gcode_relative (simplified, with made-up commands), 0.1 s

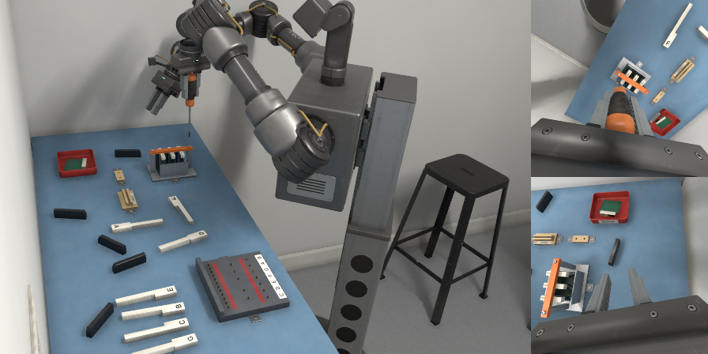R 638 -199 145, 36 46 -81, 78 -62 -1, 30. L 473 -107 264, 0 0 -100, 54 84 0, 29. Base. Camera -78 1337 892, 17 -85 -50, -96 -25 9

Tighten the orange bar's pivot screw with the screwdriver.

T2 G91 G1 X0.1 Y-0.2 Z-7.3 A0.0 B0.0 C0.0 S0.2
